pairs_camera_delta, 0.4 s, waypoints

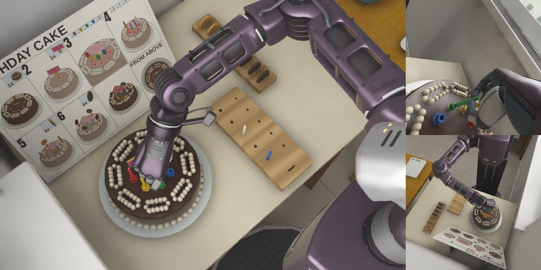R -92 84 878, -16 45 88, -25 84 -48, 0, tips 15 30 90, 16 45 91, 6 37 54, -9 35 49, -18 35 44. Base. Camera 991, -1 -40 -92

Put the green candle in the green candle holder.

position x=-1 y=+2 z=+6 thumb thumb_x=+1 thumb_y=+4 thumb_z=-2 index index_x=+1 index_y=-4 index_z=-2 middle middle_x=+0 middle_y=+0 middle_z=+0 ring ring_x=+0 ring_y=+0 ring_z=+0 little little_x=+0 little_y=+0 little_z=+0 | base forward=+0 left=+0 turn_left=+0.0
